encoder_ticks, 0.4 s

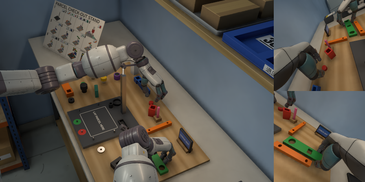R joints 74 38 -66 113 26 -82 65, 708 -73 35, 4 -1 -100, 100 1 4, 33, tips 22 31 153, 30 83 155, 6 84 154. L joints 71 32 -28 71 72 -78 -46, 862 263 64, 3 -4 -100, -50 86 -5, 39, tips 22 -28 153, 30 -87 154, 6 -88 154. Torso joints 481. Base. Camera 268 -699 1057, 35 67 -65, 90 -44 3
2890,2484,1296,3336,2343,1110,2788,33,22,31,153,30,83,155,6,84,154,2853,2411,1731,2856,2870,1159,1519,39,22,-28,153,30,-87,154,6,-88,154,481,0,0,2048

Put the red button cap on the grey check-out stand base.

2892,2484,1298,3330,2345,1114,2784,17,24,60,144,29,62,149,6,75,151,2853,2411,1731,2856,2870,1159,1519,39,22,-29,153,30,-87,155,6,-88,154,481,0,0,2048
